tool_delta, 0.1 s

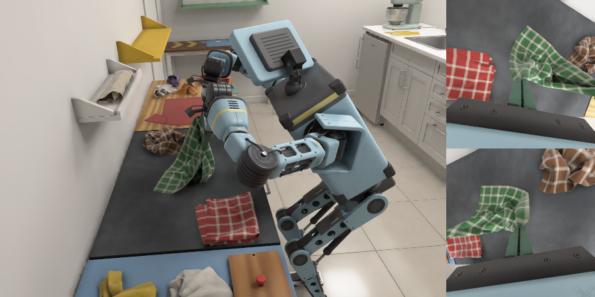R -109 586 1417, -27 94 -19, -10 17 98, 2. L -91 586 1166, -29 94 17, -9 -21 97, 2. Base. Camera 1600, -2 46 89, 100 4 0

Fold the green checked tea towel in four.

R502498490502501501498 L501502491499502500498 B500500500
